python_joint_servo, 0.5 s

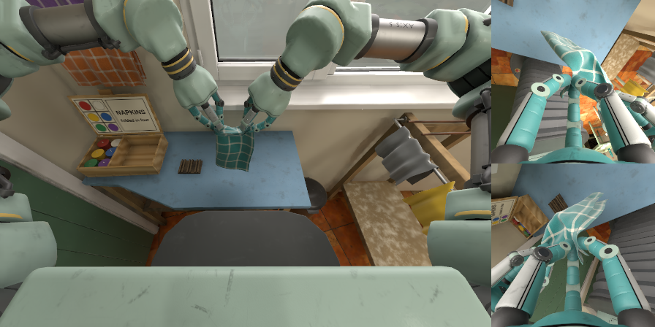R joints 106 32 -88 118 -101 77 42, 435 -3 321, 12 46 -88, -89 -34 -30, 0, tips 0 -5 148, 10 7 148, -6 3 148. L joints 109 37 -91 113 -97 89 15, 443 74 320, 5 -32 -95, 81 -54 22, 0, tips 0 5 148, 8 -7 150, -7 -3 148. Torso joints 375. Base. Head 0 54. Camera 99 0 619, 58 0 -82, 0 -100 0
right.servo_j([1.848, 0.562, -1.538, 2.055, -1.761, 1.336, 0.725])
right.gripper.move(0.000)
right.move_thumb(0.000, -0.005, 0.148)
right.move_index(0.010, 0.007, 0.148)
right.move_middle(-0.006, 0.003, 0.148)
left.servo_j([1.903, 0.642, -1.589, 1.976, -1.695, 1.556, 0.265])
left.gripper.move(0.000)
left.move_thumb(0.000, 0.005, 0.148)
left.move_index(0.008, -0.007, 0.150)
left.move_middle(-0.007, -0.003, 0.148)
torso.move(0.375)
base.move(0.000, 0.000, 0.000)
head.move(-0.002, 0.950)

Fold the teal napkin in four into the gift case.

right.servo_j([1.847, 0.556, -1.540, 2.046, -1.761, 1.337, 0.722])
right.gripper.move(0.020)
right.move_thumb(0.000, 0.016, 0.136)
right.move_index(-0.015, -0.009, 0.131)
right.move_middle(0.018, -0.010, 0.130)
left.servo_j([1.901, 0.646, -1.591, 1.972, -1.694, 1.556, 0.255])
left.gripper.move(0.021)
left.move_thumb(0.000, -0.015, 0.136)
left.move_index(-0.019, 0.011, 0.130)
left.move_middle(0.016, 0.009, 0.131)
base.move(0.023, 0.029, 0.148)
